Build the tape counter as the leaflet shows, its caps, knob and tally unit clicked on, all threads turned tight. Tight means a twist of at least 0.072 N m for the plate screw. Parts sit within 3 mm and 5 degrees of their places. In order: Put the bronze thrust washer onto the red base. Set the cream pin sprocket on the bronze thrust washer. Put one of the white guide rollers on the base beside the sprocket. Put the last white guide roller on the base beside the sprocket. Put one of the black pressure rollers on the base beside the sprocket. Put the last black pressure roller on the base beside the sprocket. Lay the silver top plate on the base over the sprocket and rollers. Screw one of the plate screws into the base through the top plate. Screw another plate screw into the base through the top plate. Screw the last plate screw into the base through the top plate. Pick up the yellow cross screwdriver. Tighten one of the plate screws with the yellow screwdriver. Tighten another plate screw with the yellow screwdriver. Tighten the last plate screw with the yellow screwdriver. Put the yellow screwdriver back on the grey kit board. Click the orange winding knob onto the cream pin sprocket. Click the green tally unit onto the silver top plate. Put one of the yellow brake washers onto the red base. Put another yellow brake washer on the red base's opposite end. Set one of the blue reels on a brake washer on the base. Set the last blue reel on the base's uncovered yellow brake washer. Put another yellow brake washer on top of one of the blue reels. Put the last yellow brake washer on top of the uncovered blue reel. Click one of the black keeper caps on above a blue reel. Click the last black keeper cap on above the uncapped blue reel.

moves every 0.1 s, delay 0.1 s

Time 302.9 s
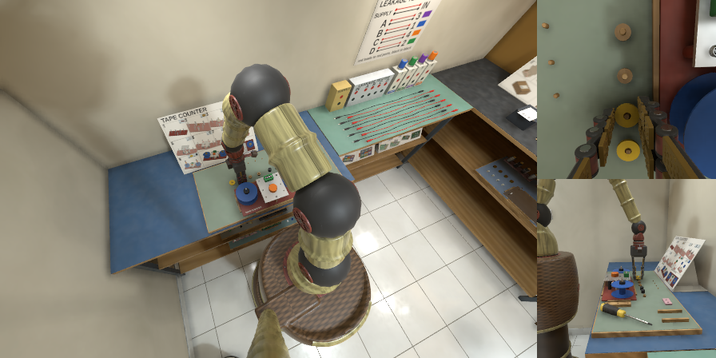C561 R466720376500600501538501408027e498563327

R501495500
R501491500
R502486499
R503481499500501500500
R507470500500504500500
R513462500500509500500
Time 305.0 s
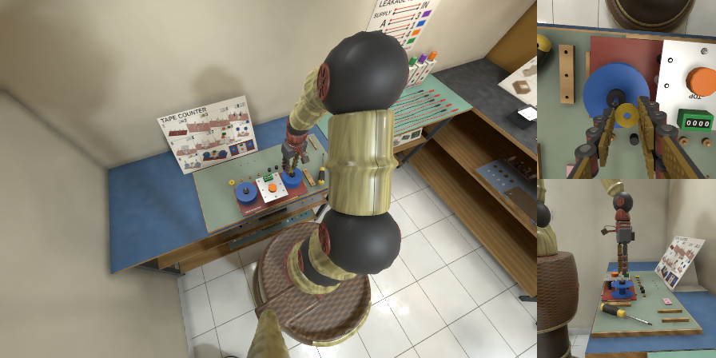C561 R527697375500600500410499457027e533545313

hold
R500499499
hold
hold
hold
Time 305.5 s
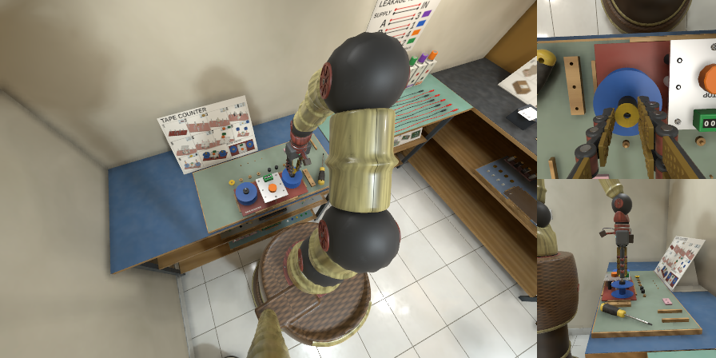C561 R529698375500600500408500461027e533545314

hold
R499499498
hold
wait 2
R500501499
R500503499
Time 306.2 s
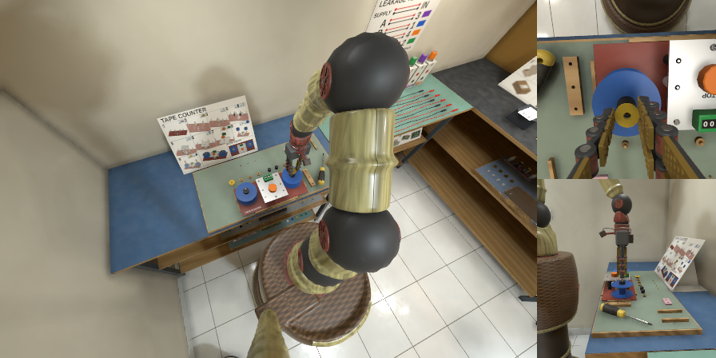C561 R529699375500600500408500461027e533545314

R500503499
R501503499
R501505499
R500507499
R500507499
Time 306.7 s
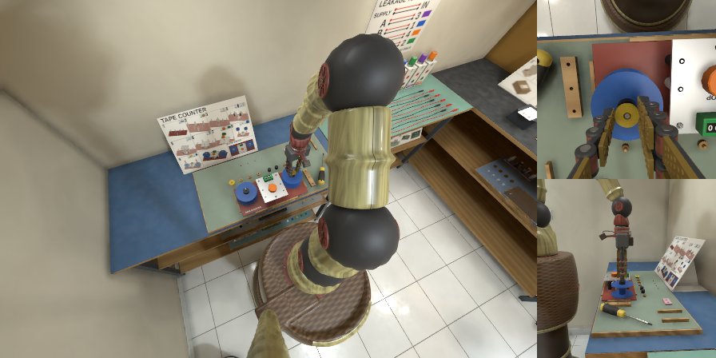C561 R529702375500600500408500462027e533547317

R500506498
hold
R500499499
hold
hold
R500499499500500499511
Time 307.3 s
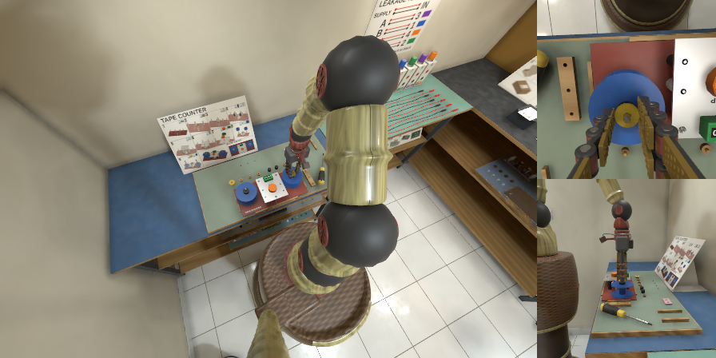C561 R529704375500600500408500461027e533548318

hold
hold
hold
hold
hold
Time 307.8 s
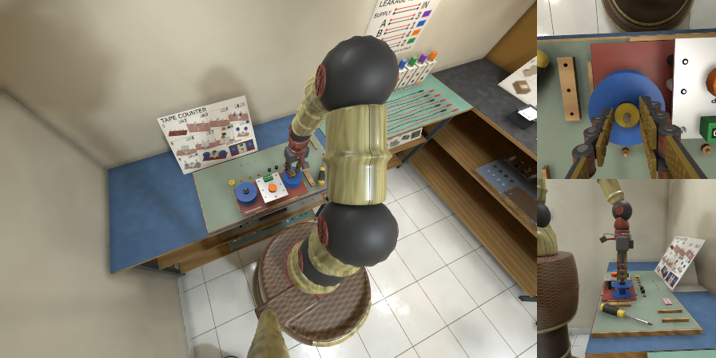C561 R529704375501600500408501462038e533548318

R500498499
R500495499
R500492499
R499487499
R496484499
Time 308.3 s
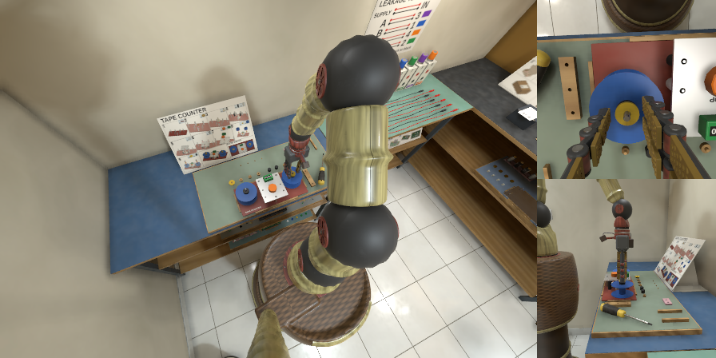C561 R529702375501600500408501461039e533546316

R482483498500498500500
R467485498500497500500
R456491497500496500500
R451499497500495501500
R449504496500495501500
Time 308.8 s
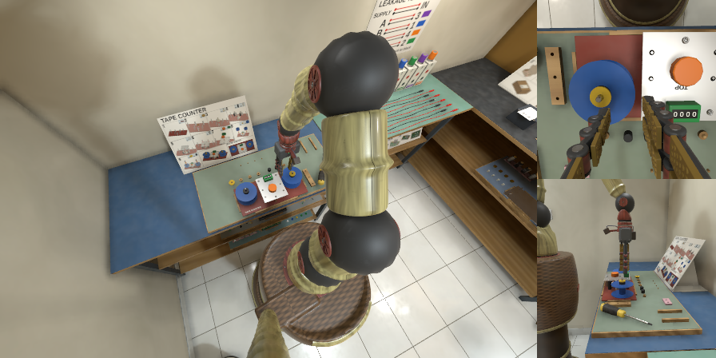C561 R514696374501600500410501457039e525544312

R449505496500495501500
R448505496500495502500
R448506497500495502500
R449506497500495501500
R449506497500494501500
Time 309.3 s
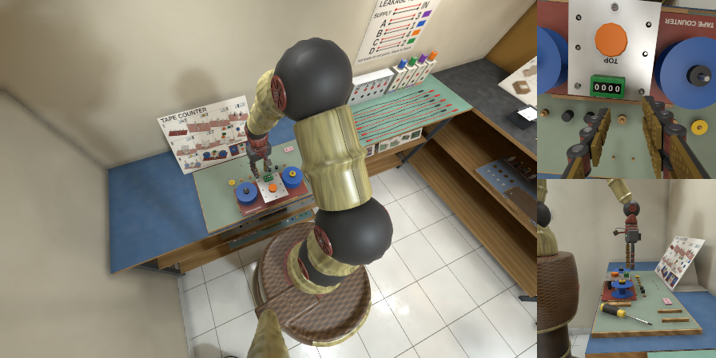C561 R485699373501600500414501448039e512548315

R450507497500494502500
R451510497500495502500
R456518497500496502500
R463526498500496502500
R477529498
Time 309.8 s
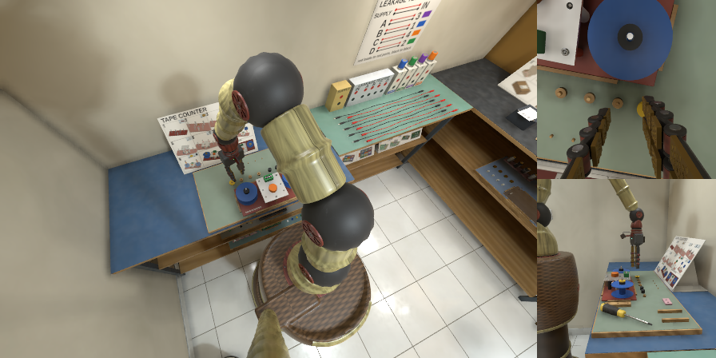C561 R459707371501600500420501440039e497557320

R490525499
R499514499
R502504499
hold
hold
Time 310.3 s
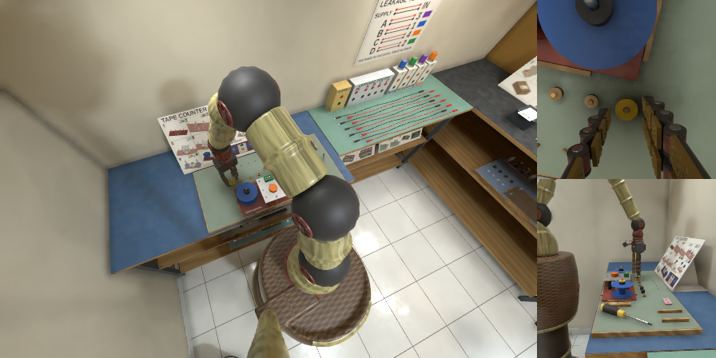C561 R455716371500600500420500439039e493562322

hold
hold
hold
hold
R502498500
hold
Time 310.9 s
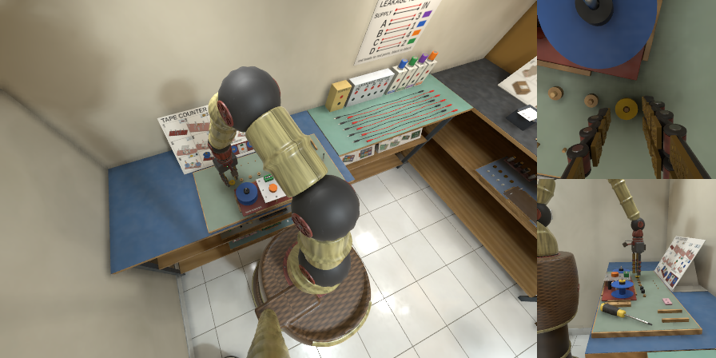C561 R455716371499600500420500439039e494562323

hold
hold
R501504500500499500500
R501510499
R501511499
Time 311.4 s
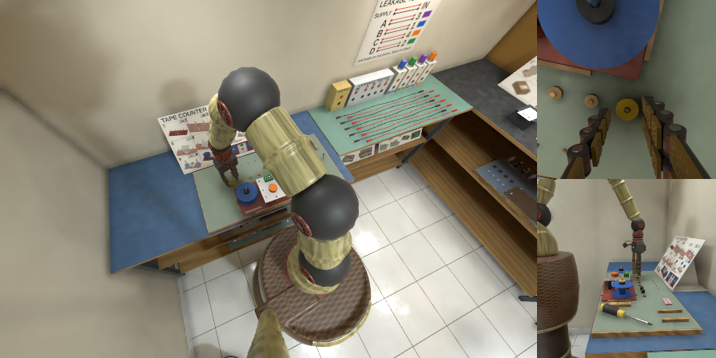C561 R455718371500600500421500439039e493563324

R501507500
R501502500
hold
R502498499500500500484
hold
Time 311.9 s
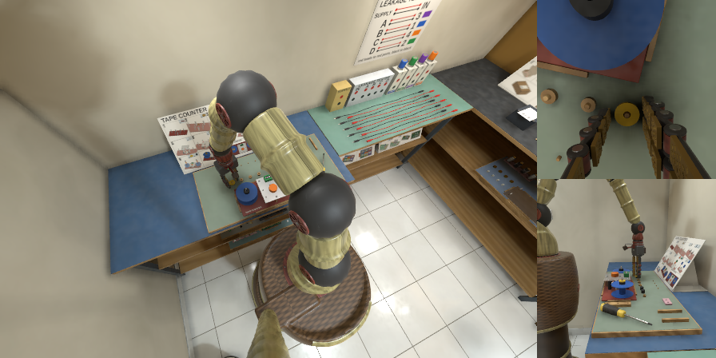C561 R455720371500600500421500439039e492565325

hold
hold
hold
hold
hold
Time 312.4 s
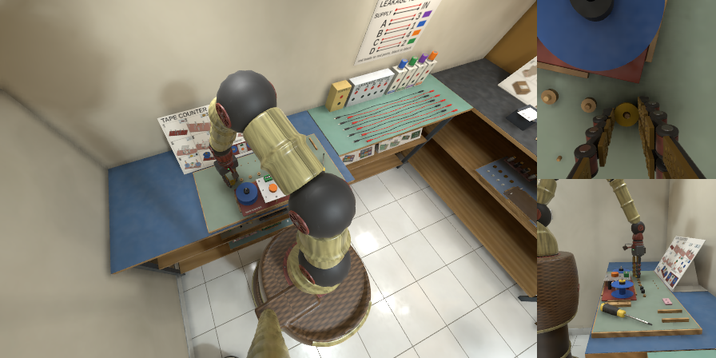C561 R455720371500600500421500439028e492565325

hold
R501498499500500500493
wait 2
R501499500
R501499500500500500504
hold
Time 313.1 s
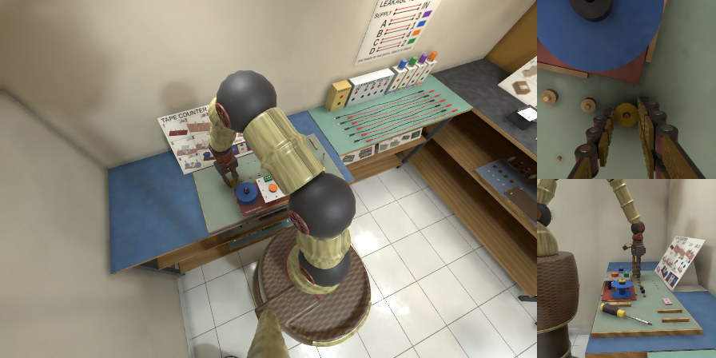C561 R455720371500600500421500439027e492565325

hold
R501495500
R501491499
R502486499
R503481498500501501500
R509472493500503500500
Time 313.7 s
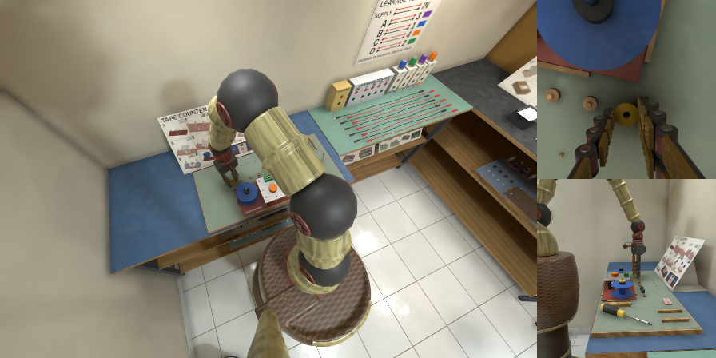C561 R455716371500600500421500439027e494561322

R516465486500506500500
R524464478500509500500
R530467473499511499500
R533473471499511499500
R531481473499511499500
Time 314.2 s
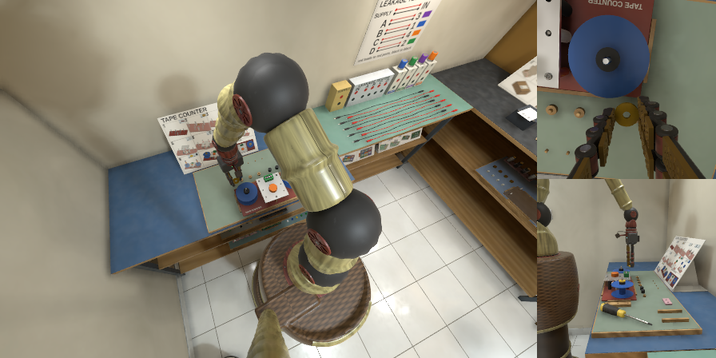C561 R466699361499600501413500451027e507547308

R524495478499509499500
R516506486499506499500
R508507494
R503502498
hold
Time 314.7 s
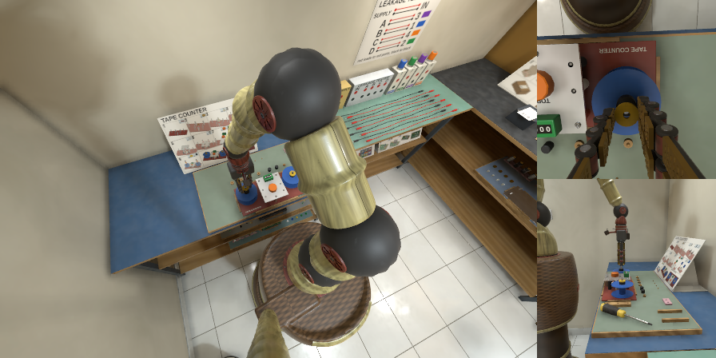C561 R475699353500600500408500462027e510545304

hold
hold
hold
R501501500
R501503500500500501500
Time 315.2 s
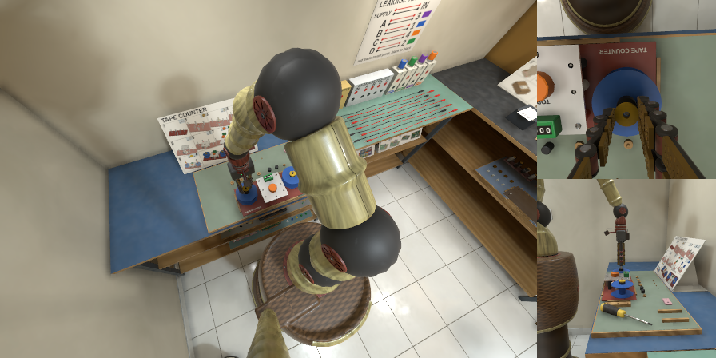C561 R475699353500600500408500462027e510545304

R502505500
R502507499
R501508499
R501507500501500500500
R501503500
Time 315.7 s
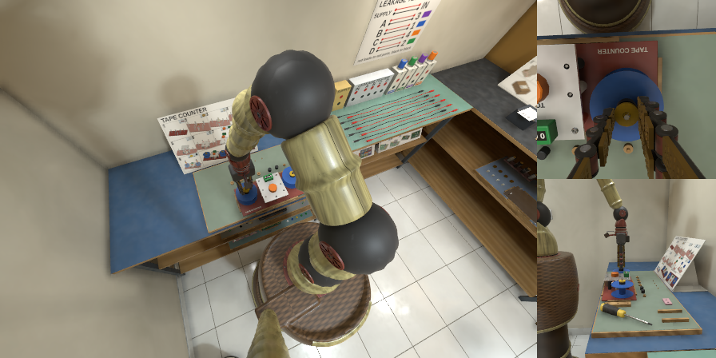C561 R475703353500600500408500462027e509547307

hold
hold
hold
hold
R501499500500500500511
hold
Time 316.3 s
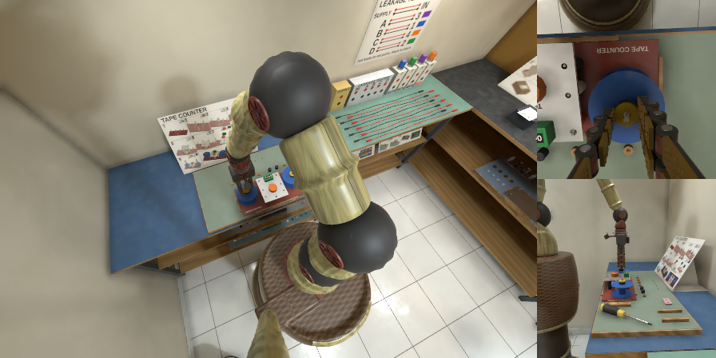C561 R475704353500600501408500462027e508547307

hold
hold
hold
hold
R502497499
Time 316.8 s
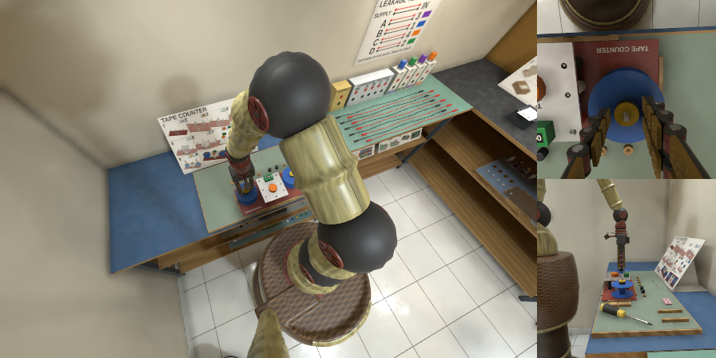C561 R475704353500600501408500462039e508547307

R502494499
R502490500500500500489
R502486501500501500500
R506484507500505500500
R513483517500510500500
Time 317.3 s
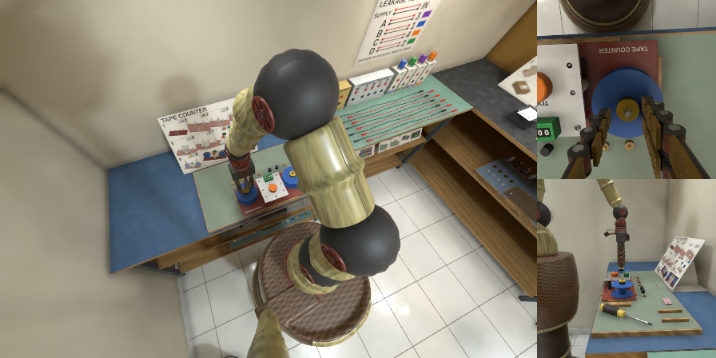C561 R476699354500600501406500465032e511544304

R519487525499514500500
R521494528500517500500
R522500529500517500500
R522502529500517500500
R522503528500517500500
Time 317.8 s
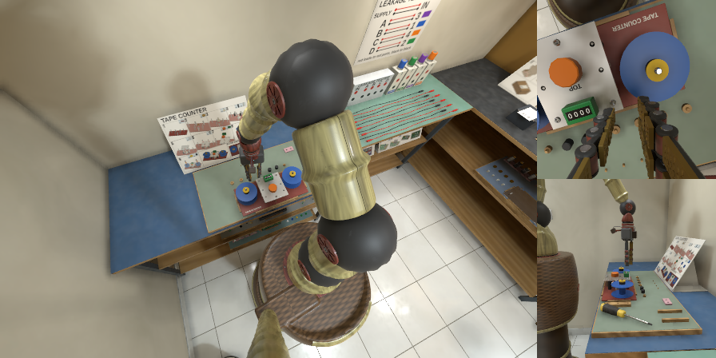C561 R486696369499600500400499494028e516545311

R522504527501517499500
R522506528501517499500
R522509528501517499500
R521515528501517500500
R519524526501516500500
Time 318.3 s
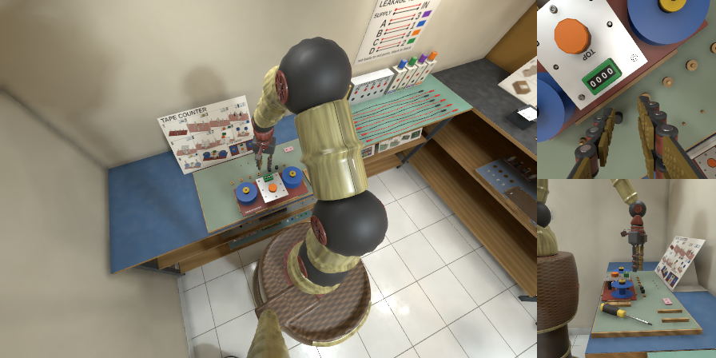C561 R498702385499600500404499527028e519551323

R515529519501512499500
R509529510501506499500
R504521503501502500500
R501508499501501500500
R500500498
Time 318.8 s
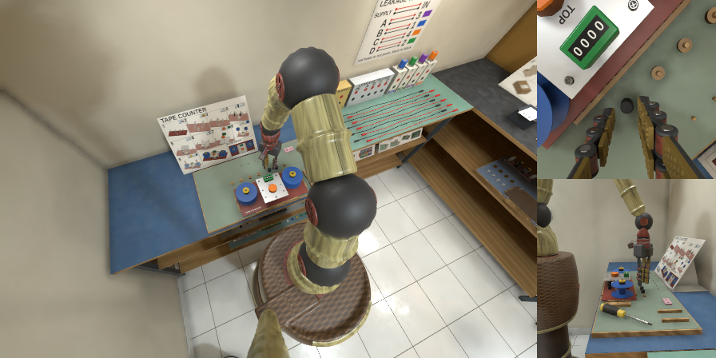C561 R502714390500600500408500538028e519560332

hold
hold
hold
hold
R500498499
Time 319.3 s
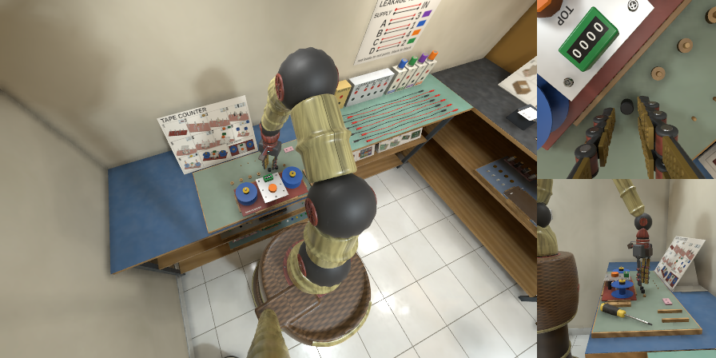C561 R502714390500600501408500538028e518560332

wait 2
R500499499
hold
R500500499
R500507499
R500515498
R501516499
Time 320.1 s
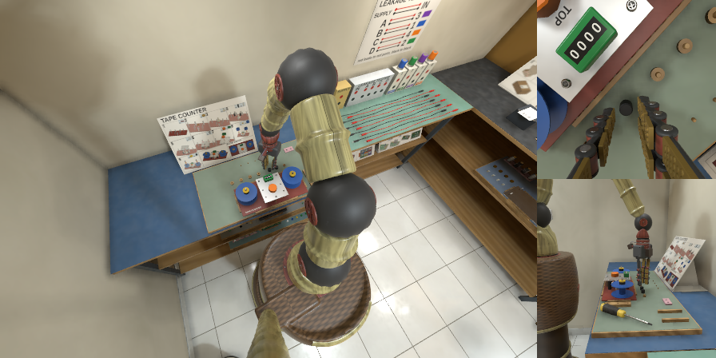C561 R502717391500600500408500538028e517562335

R501512499
R501505499
R500500499
hold
R500499499500500500472
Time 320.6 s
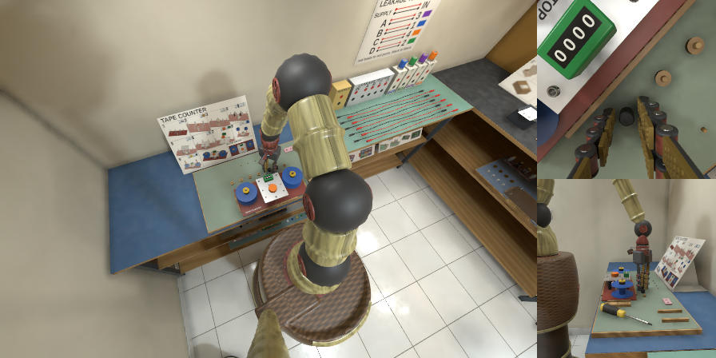C561 R502722390500600500408500538028e517564336

hold
hold
R501498500
hold
hold
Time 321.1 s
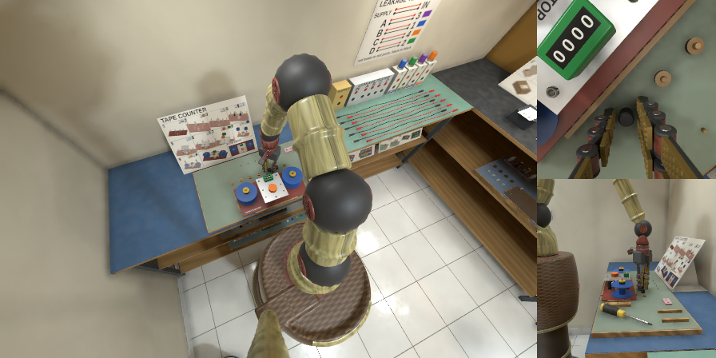C561 R502722390500600500408500538019e517564336

hold
hold
hold
hold
R500493499
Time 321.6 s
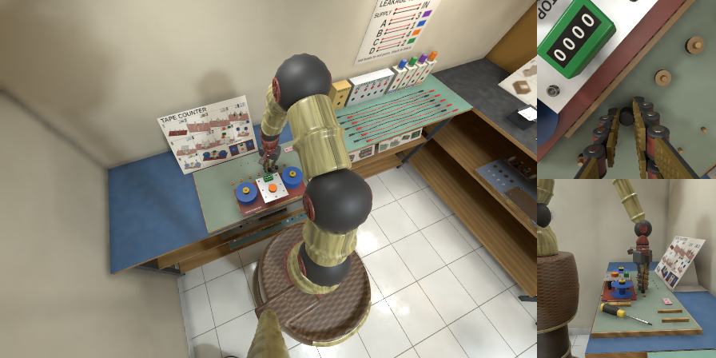C561 R502722390500600500408500538016e517564336

R500487499
R500482499
R500478498500499500500
R497470494500497500500
R493462489500494500500
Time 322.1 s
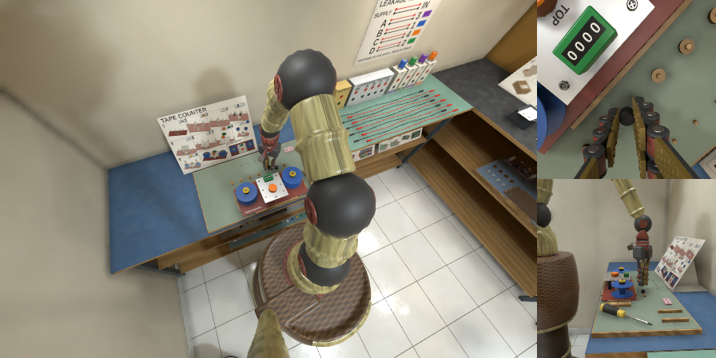C561 R501713390500600501407500537016e518557330

R487462480499489500500
R482470473499485500500
R480481470499483500500
R479489470499482500500
R479493470499482500500
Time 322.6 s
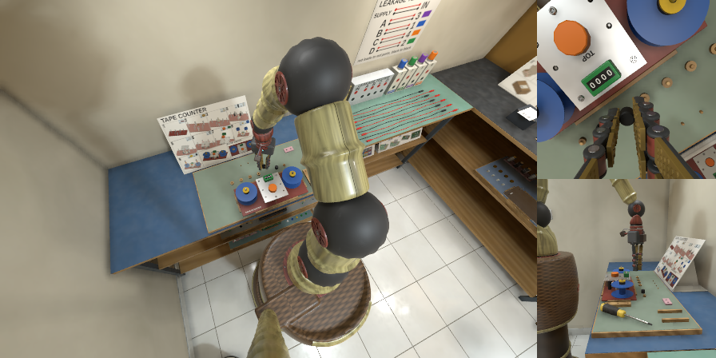C561 R493698378500600501401500513016e517547315

R480495470499483500500
R481496470499483501500
R480496470499482501500
R480497470499482500500
R481499471499483500500
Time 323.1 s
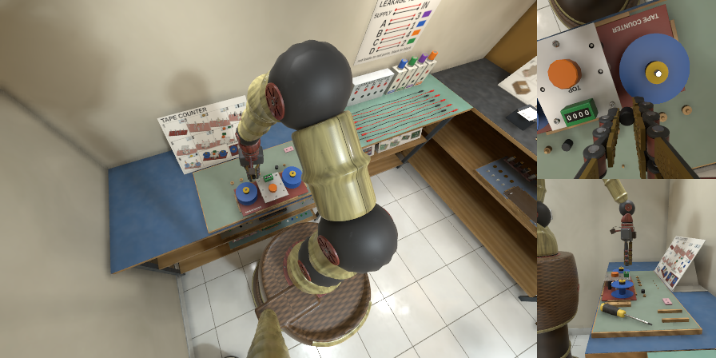C561 R481696362500600501402500480016e513544306

R485503476499486501500
R489506483499490501500
R495504491500494501500
R499501497
hold
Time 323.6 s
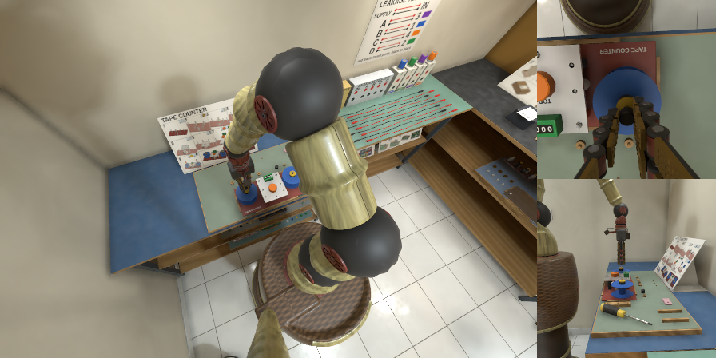C561 R475698353500600501408500461016e511544303

hold
hold
hold
R502498499
hold
hold
